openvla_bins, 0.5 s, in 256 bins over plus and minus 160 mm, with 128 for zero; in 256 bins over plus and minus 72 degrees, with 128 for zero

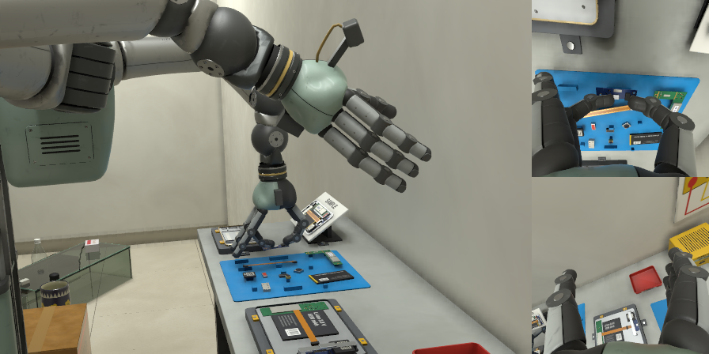R 154 -49 772, 87 43 24, -1 51 -86, 126, tips 0 -75 145, 23 74 147, 0 74 147, -23 74 147. L 27 147 1367, 8 98 19, 98 -11 16, 17, tips 0 19 129, 23 -93 137, 0 -15 131, -23 -93 137. Base. Camera 1298, -4 -98 -20

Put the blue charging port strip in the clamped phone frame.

127 127 128 128 128 128 255 128 128 128 128 128 128 128 128 128 128 128 128 78 112 173 129 128 126 4 128 128 128 128 128 128 128 128 128 128 128 128 128 128 128
